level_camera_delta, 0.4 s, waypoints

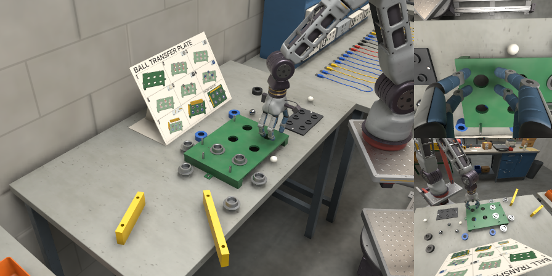R 237 823 1190, 1 100 1, -62 1 -79, 42, tips 19 -29 147, 18 29 147, -18 29 147, -18 -29 147. Base. Camera 892, 1 58 81, 100 -1 0

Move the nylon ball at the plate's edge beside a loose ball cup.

R513509415499500500501t500500500i500500500m500500500r500500500 B500500500
